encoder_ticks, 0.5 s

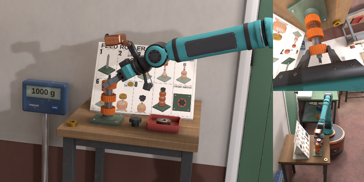R joints -12 9 98 -2 18 2, 903 183 149, 80 17 -58, -20 98 0, 55. Base. Camera -6 1515 528, 49 -83 -24, -85 -52 6
1907,2153,3161,2028,2256,2073,55,0,0,2048

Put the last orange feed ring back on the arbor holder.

1906,2153,3162,2027,2255,2074,70,0,0,2048
